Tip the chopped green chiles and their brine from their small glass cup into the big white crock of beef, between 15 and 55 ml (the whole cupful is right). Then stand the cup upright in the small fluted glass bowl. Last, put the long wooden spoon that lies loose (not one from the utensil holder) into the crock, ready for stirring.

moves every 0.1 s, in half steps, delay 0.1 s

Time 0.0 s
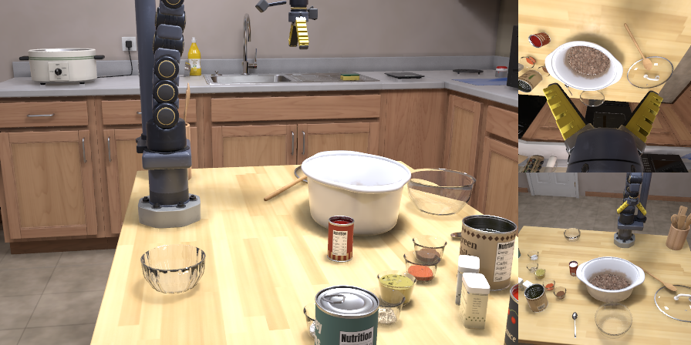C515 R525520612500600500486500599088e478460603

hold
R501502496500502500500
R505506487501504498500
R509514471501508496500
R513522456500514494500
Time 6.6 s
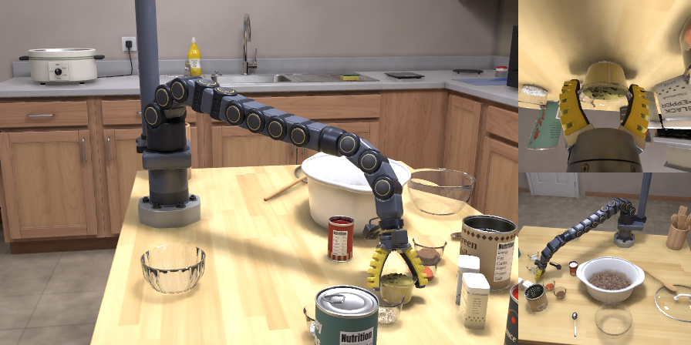C515 R563618487507591458599500516065e524556537

R501430503
R499412508
R499400519500502500500
R499402540500504500500
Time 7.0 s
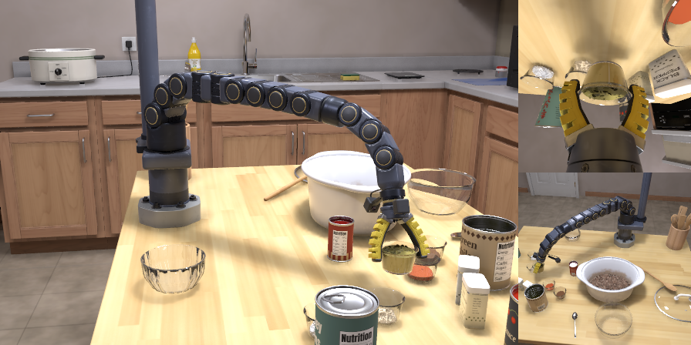C515 R563600489507590458599500515065e524537539

R501412560502506501500
R500430579502508501500
R499446592500510500500
R500460601500512500500
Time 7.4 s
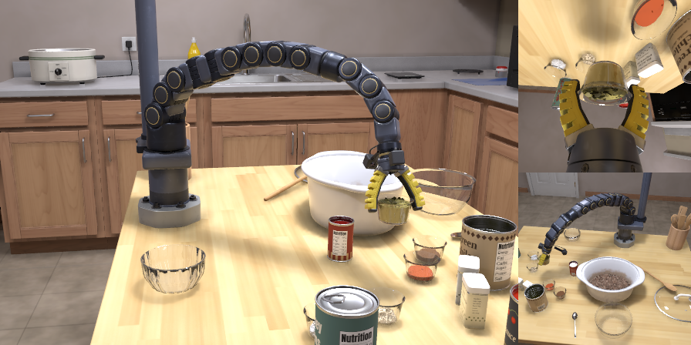C515 R563585502505591458599500511064e524521547

R501468603501512503500
R499476604501510503500
R499484609500510500500
R501492610500512500500
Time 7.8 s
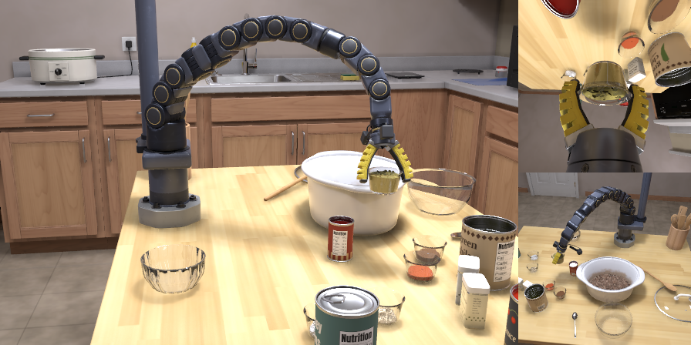C515 R563578525501590457600500503064e524508563

R501498610502512501500
R499502609502510501500
R501502610500510500500
R502502608500510500500
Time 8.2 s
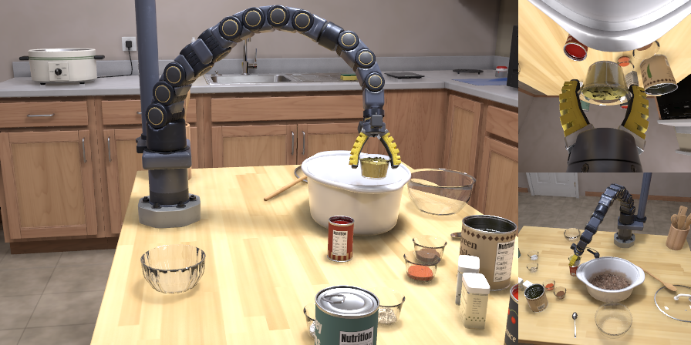C515 R562578549498591458600500495064e525504581

R499502609500510500500
R497502608502510501500
R497502608502510501500
R500502607500510500500
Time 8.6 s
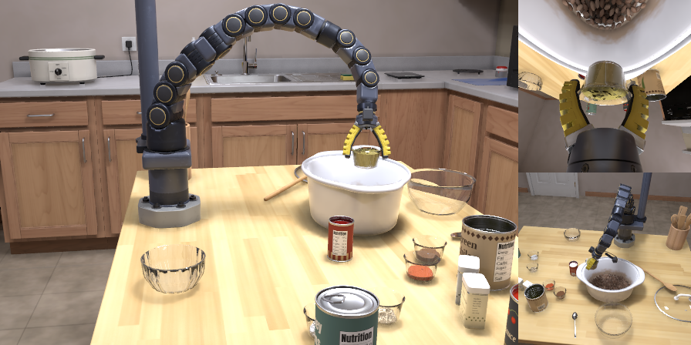C515 R562578576494591458599500486064e526503603

R499502603500510500500
R500500590500508500500
R501500575500506500500
R499502553502506501500
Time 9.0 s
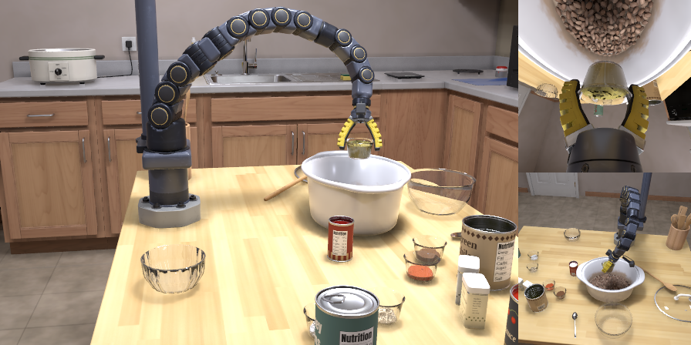C515 R562578594492590458598500481064e525504613

R499500530
R501498513
R500498504
hold
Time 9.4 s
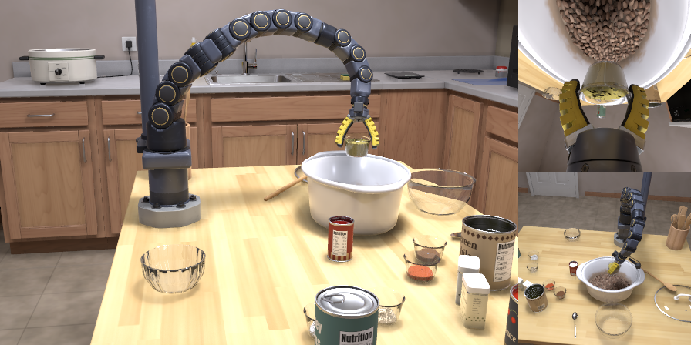C515 R561579600491591459598500478064e526506618

hold
hold
hold
hold
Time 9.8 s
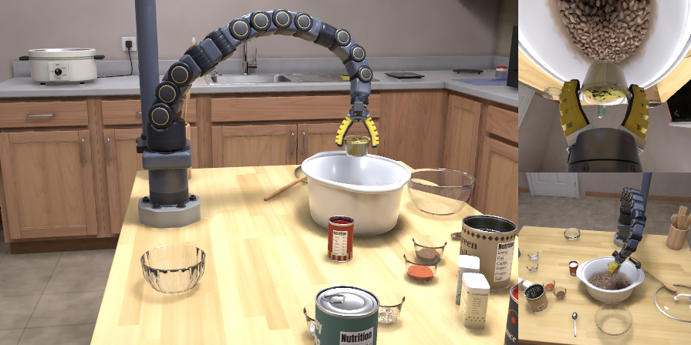C515 R561579600491591459598500478064e525505618

R500500500504500500500
R500500500512500496500
R500498500521500495500
R501500498530500494500
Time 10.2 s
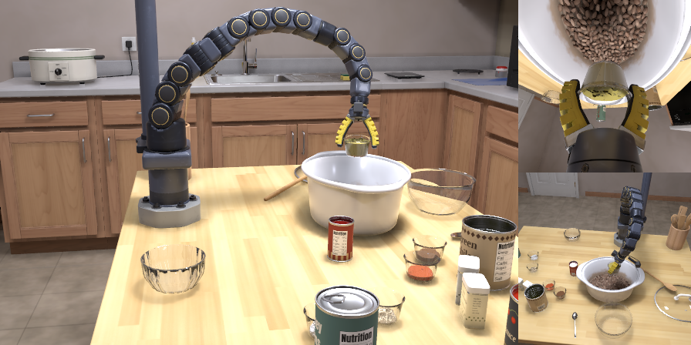C515 R561579600493593465598500478064e525504616

R500502500535500492500
R501498503536500490500
R499498502535500492500
R500498500535498492500
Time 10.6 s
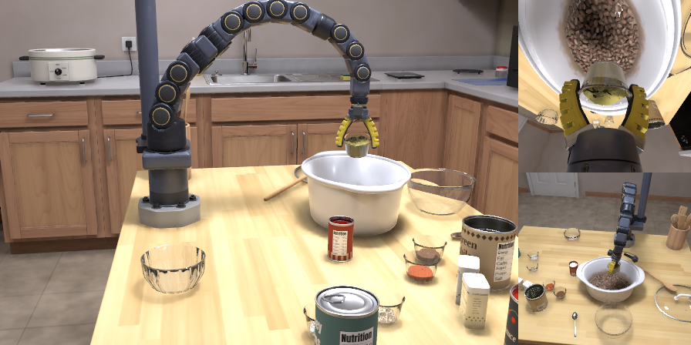C515 R562579600499600494598500478064e523498604

R500498500535498492500
R500500500535500492500
R499502497535500492500
R498500499535500492500
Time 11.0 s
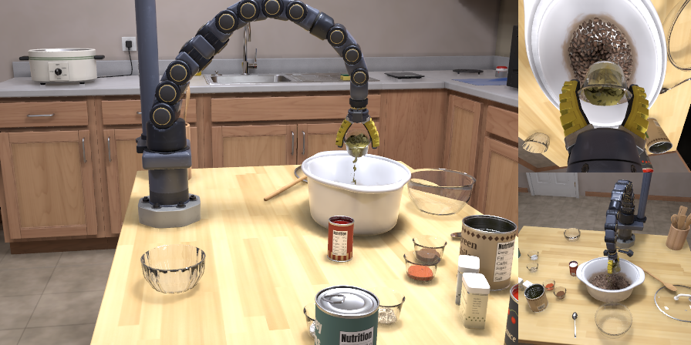C515 R562579600504598517598500478064e522497594

R500498500535500492500
R501498498535500492500
R501500498535500492500
R500500500537500493500
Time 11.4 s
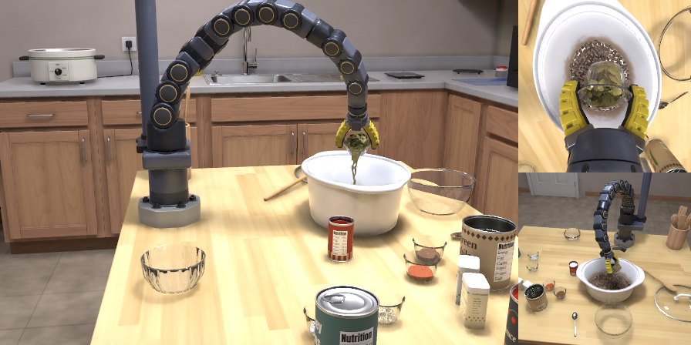C515 R561579600510590543598500478064e519500580

R500500500537498493500
R500500500535498492500
R500498500535500492500e493534461
R499496502535500492500
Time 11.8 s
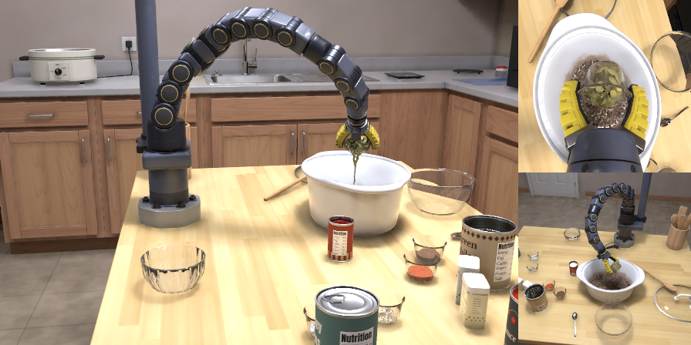C515 R561579600515572568598500479064e517510567

R501494498535500492500
R501492498535500492500
R500494500535500492500
R497494501537500493500
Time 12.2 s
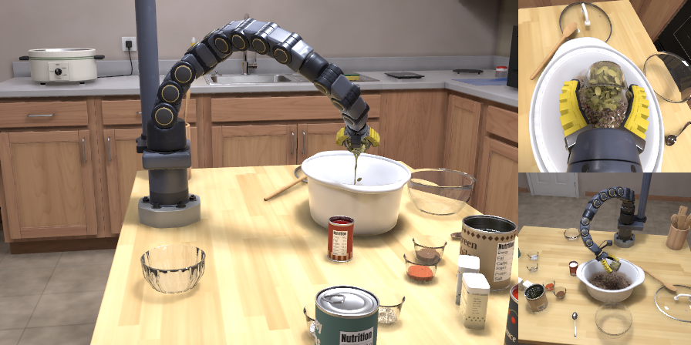C515 R561577600518550585598500479064e516520561

R500492500535500492500
R501494498535500492500e508542486
R500494500535500492500e511542483
R500492500535500492500e512544485
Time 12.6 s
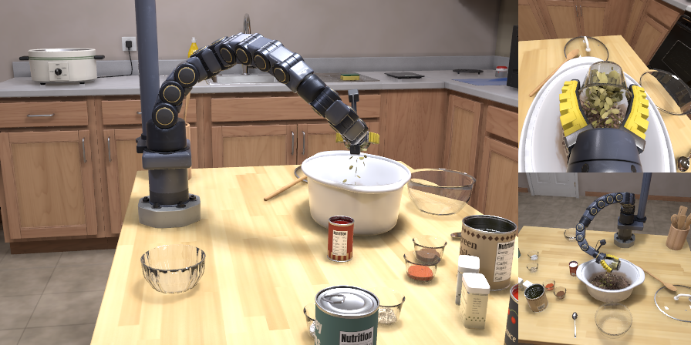C515 R561576600521528594598500478064e516527559

R500494500535500492500e512548492
R500492500536498490500e513548494
R500494500535498492500e514548492
R500494500533500493500e513542494
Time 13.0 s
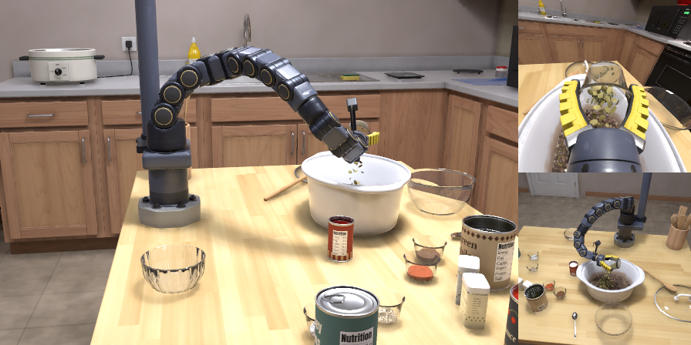C515 R562574600521497598598500479064e520539556

R498496499526500495500e508532495
R501496498517500496500e506520496
hold
hold
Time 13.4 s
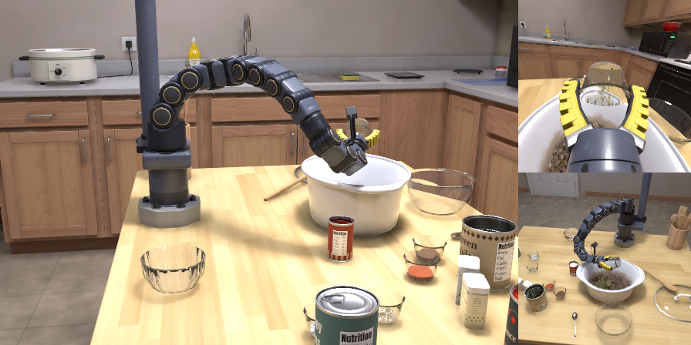C515 R561573600521483596598500479064e521544555

hold
hold
hold
hold
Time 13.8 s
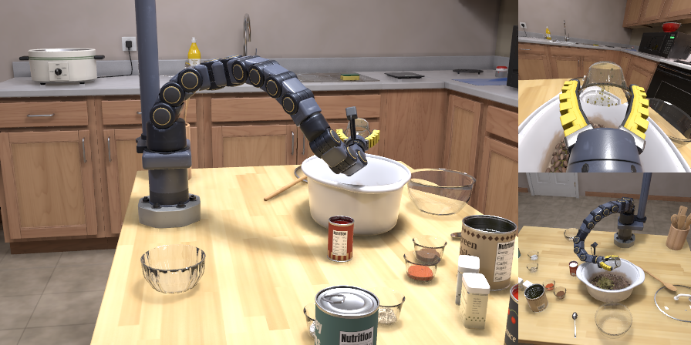C515 R561574600521483596598500479064e521544555

hold
hold
hold
hold
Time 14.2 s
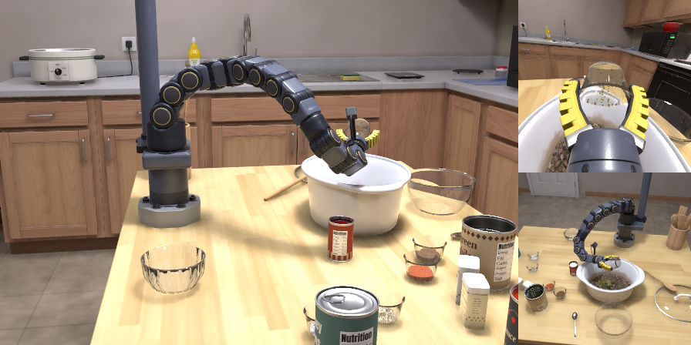C515 R561574600521483596598500479064e521544555

hold
hold
hold
hold
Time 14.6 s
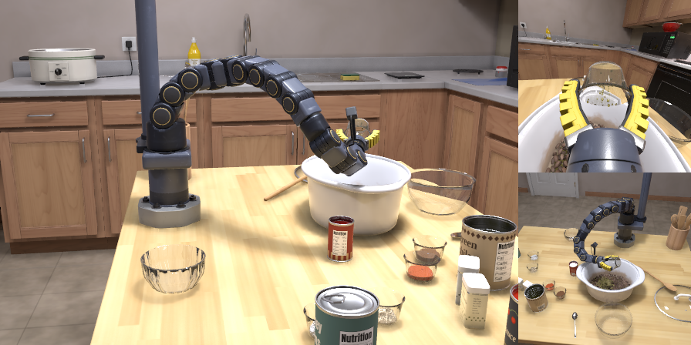C515 R561574600521483596598500479064e521544555

hold
hold
hold
hold
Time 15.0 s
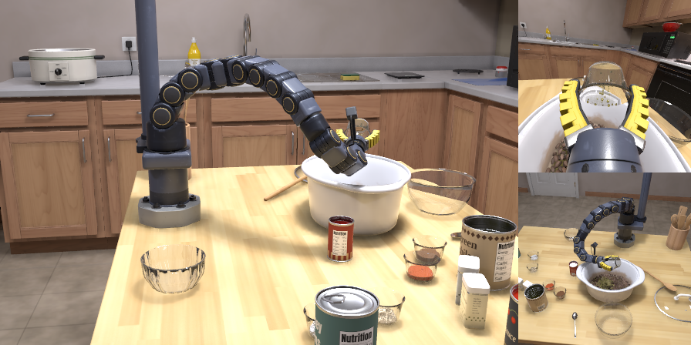C515 R561574600521483596598500479064e521544555

hold
hold
hold
hold
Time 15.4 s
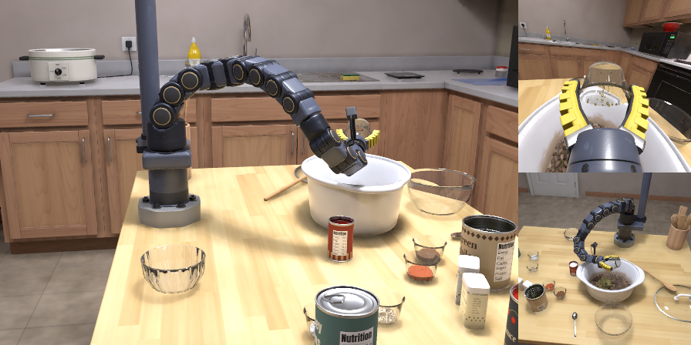C515 R561574600521483596598500479064e521544555

hold
hold
hold
hold
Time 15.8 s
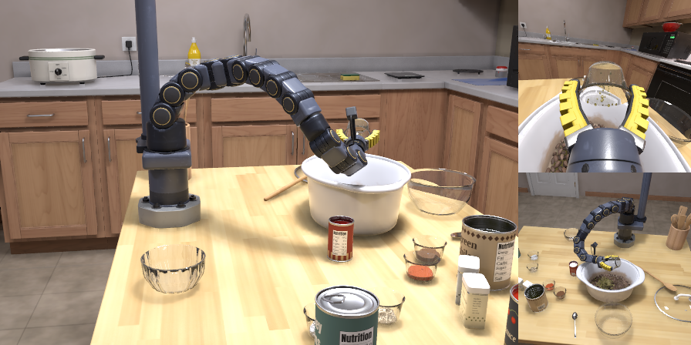C515 R561574600521483596598500479064e521544555

hold
hold
hold
hold
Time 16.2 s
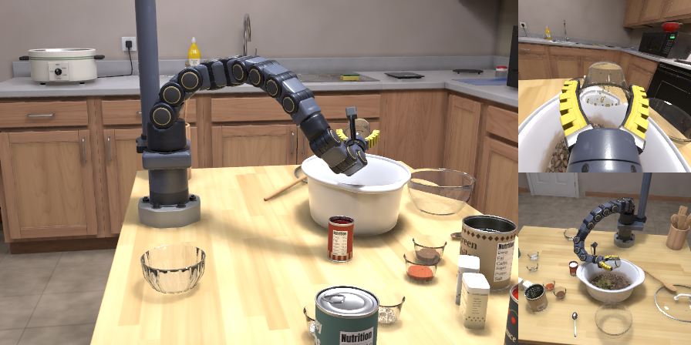C515 R561574600521483596598500479064e521544555

hold
hold
hold
hold
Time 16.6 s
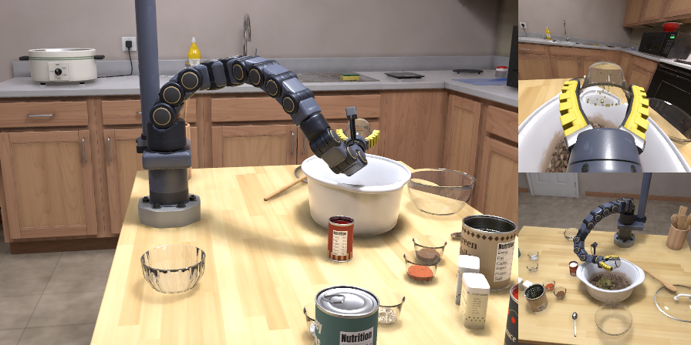C515 R561574600521483596598500479064e521544555

hold
hold
hold
hold
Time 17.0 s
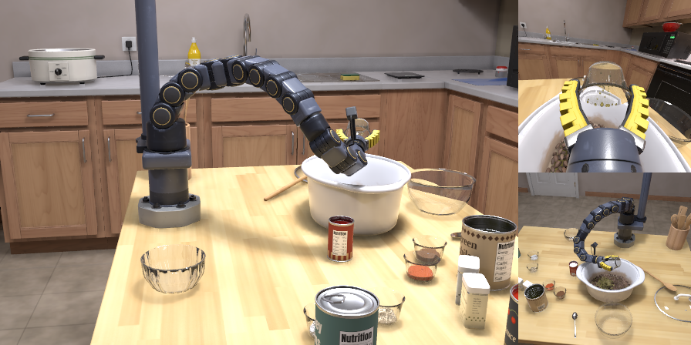C515 R561574600521483596598500479064e521544555

hold
hold
hold
hold
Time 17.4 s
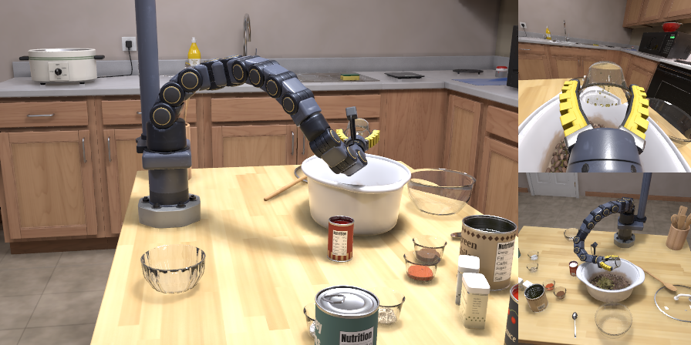C515 R561574600521483596598500479064e521544555

hold
hold
hold
hold
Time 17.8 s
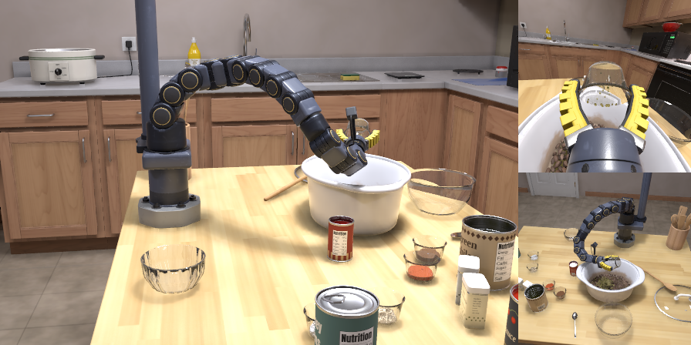C515 R561574600521483596598500479064e521544555

R500500500496500500500
R500500500490500503500
R500500500481500505500e499462487
R500500500472500506500
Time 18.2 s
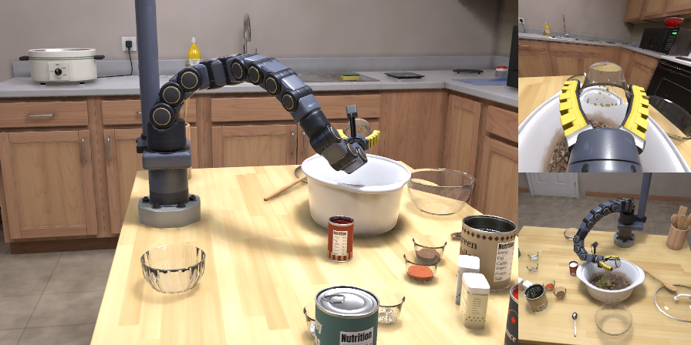C515 R561574600521491597598501479064e521540554

R499502497465500508500
R500504500463502507500
R500500500463500507500
R500502500465500508500
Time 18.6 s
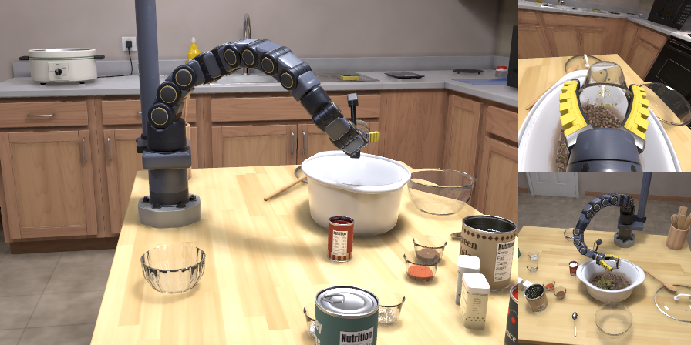C515 R561574600521519596598500479064e519528554

R501502498465502508500
R500502500465500508500
R499500502465500508500
R500502500463500507500
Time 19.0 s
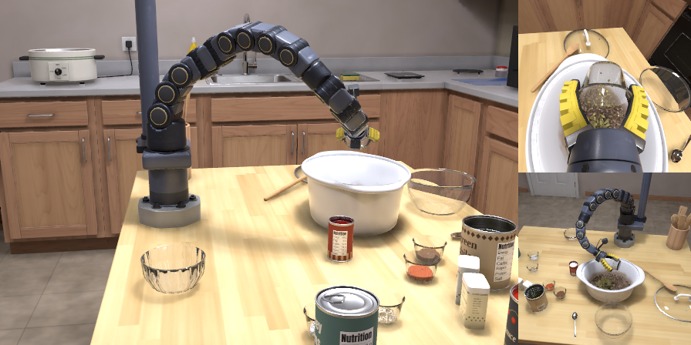C515 R561575600520545587598500478064e519516558

R497504497462500509500
R490500492465500508500
R481500482465500508500
R470504471464500510500
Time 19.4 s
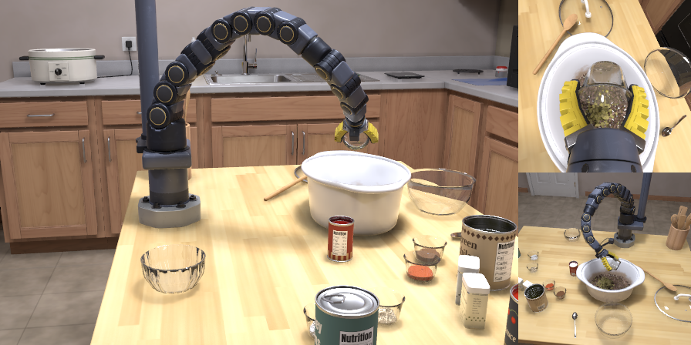C515 R560575599517565574598500478064e518508564

R457504460465500508500
R448504450465500508500
R443502446464500510500
R440502443462500509500
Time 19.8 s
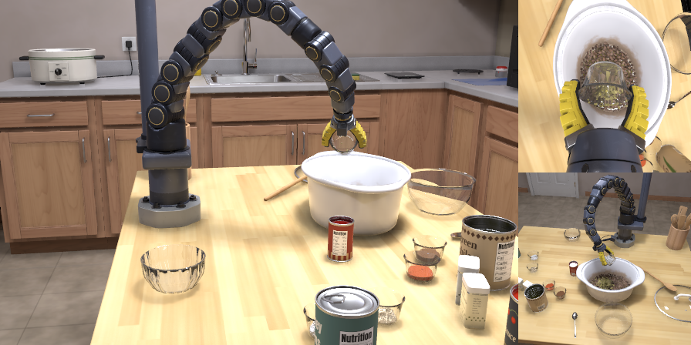C515 R548576587511586550598500478064e511496569

R440504443465500508500
R440502445465500508500
R442504446464500510500
R442504444464500510500
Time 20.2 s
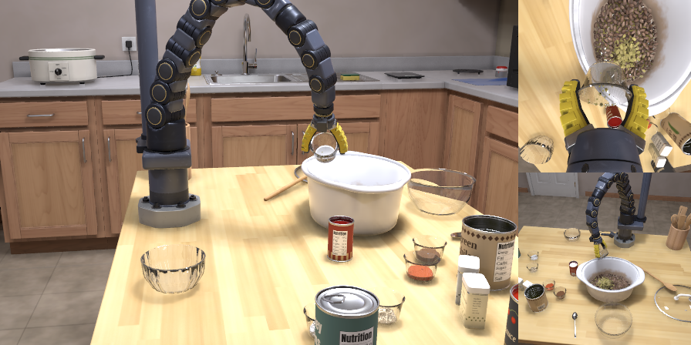C515 R535577575506597525598500478064e504489575

R440504445464500510500
R442504444463500507500
R440506443465500508500
R437512442465500508500
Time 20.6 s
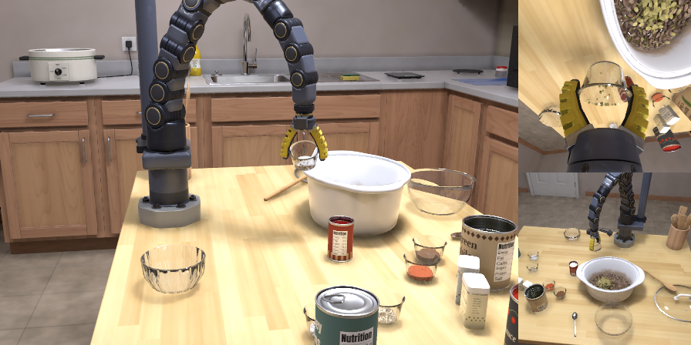C515 R524577564501600501598500478064e501488581

R434522438467500509500
R431530433469500508500
R430540432474498507500
R431546435478498507500
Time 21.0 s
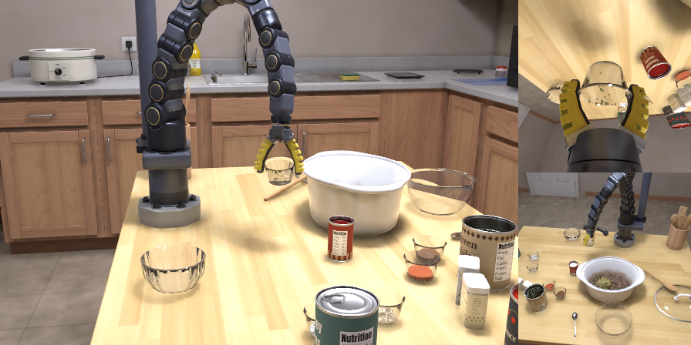C515 R509583549495597477598500479064e499491584

R434552438481500504500
R435558441484500502500
R439562442486500503500
R445566447486500503500
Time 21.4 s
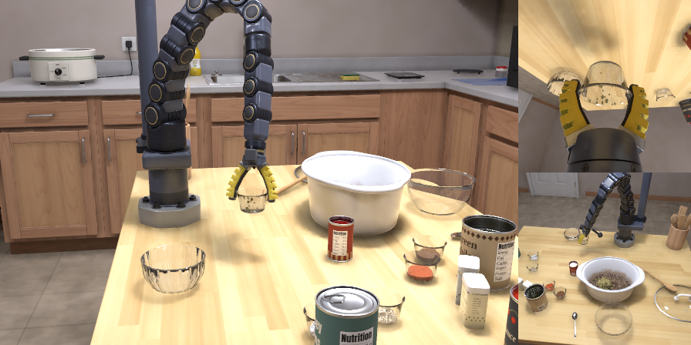C515 R492596533492593463598500479064e499504570

R461576462490500503500
R478578479
R490564492498500499500
R498542499
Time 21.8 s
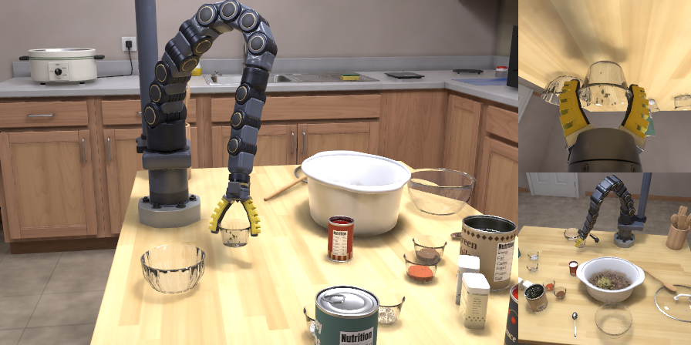C515 R486611528491591459598500479064e503520561

R502520501
hold
hold
hold
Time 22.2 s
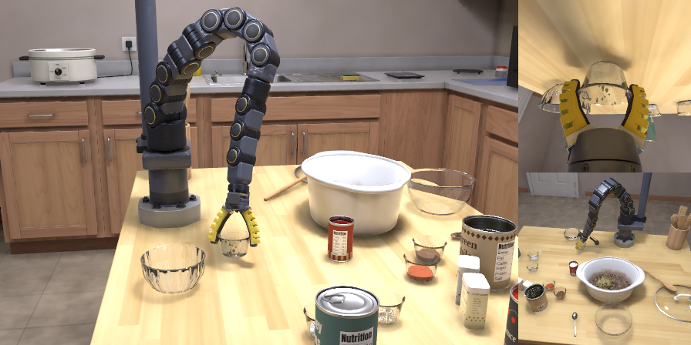C515 R486614528491591459598500479064e503522560

hold
hold
hold
hold
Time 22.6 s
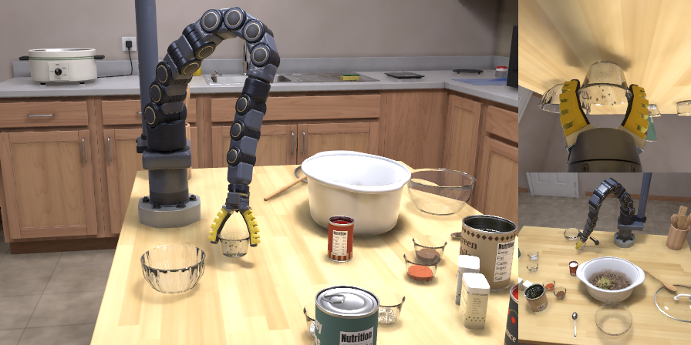C515 R486614528491591459598500479064e503522560

hold
hold
hold
hold
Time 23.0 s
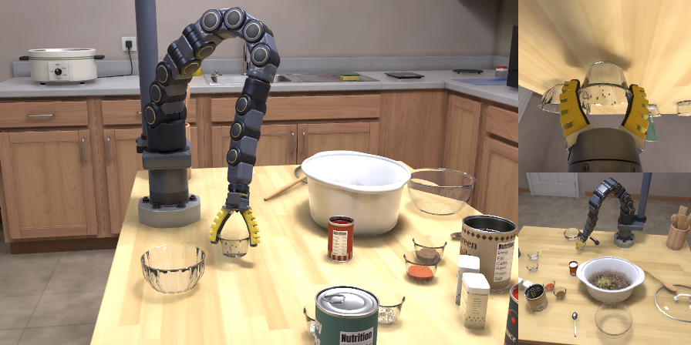C515 R486614528491591459598500479064e503522560

hold
hold
hold
hold
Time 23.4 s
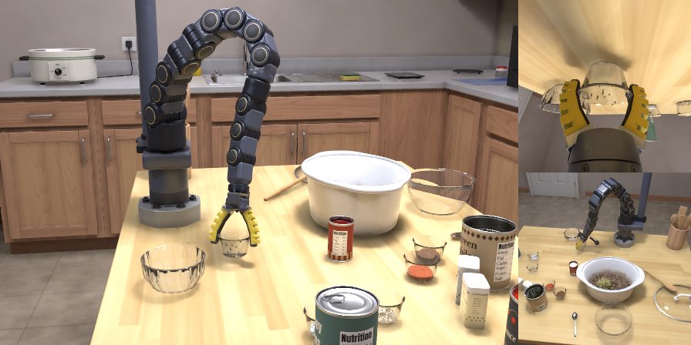C515 R486614528491591459598500479064e503522560

hold
hold
hold
hold
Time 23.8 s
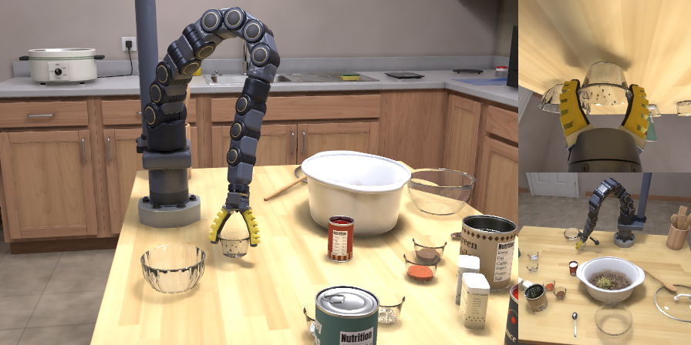C515 R486614528491591459598500479064e503522560

hold
hold
hold
hold
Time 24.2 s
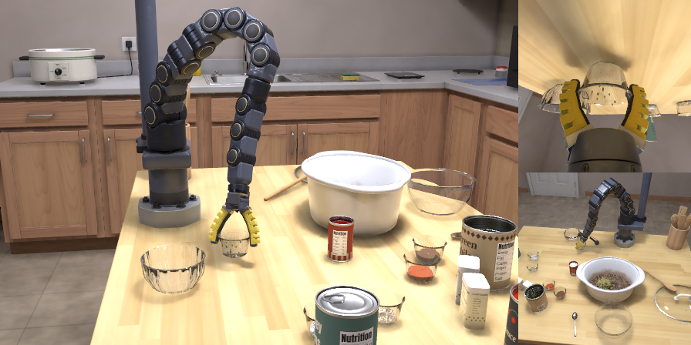C515 R486614528491591459598500479064e503522560

hold
hold
hold
hold
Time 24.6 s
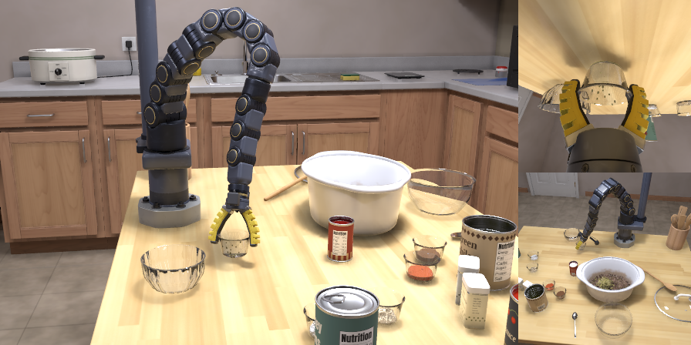C515 R486614528491591459598500479064e503522560

hold
hold
hold
hold
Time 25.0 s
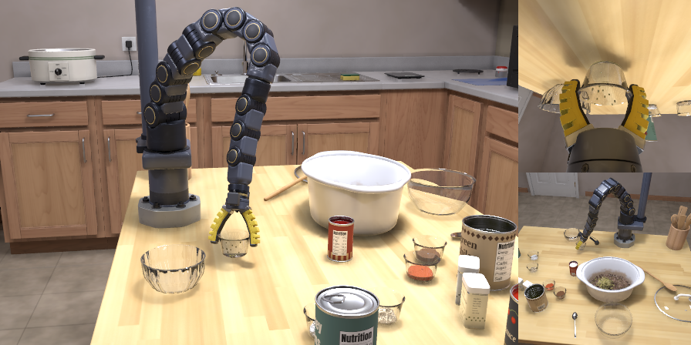C515 R486614528491591459598500479064e503522560

hold
hold
hold
hold
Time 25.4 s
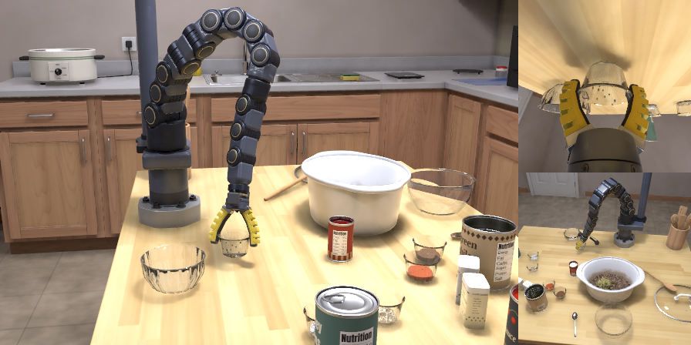C515 R486614528491591459598500479064e503522560

hold
hold
hold
hold
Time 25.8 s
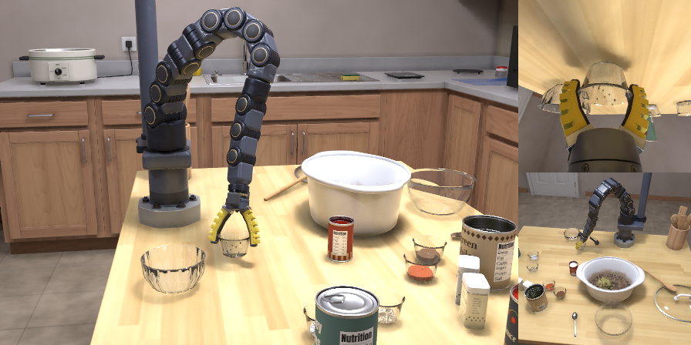C515 R486614528491591459598500479064e503522560

hold
hold
hold
hold
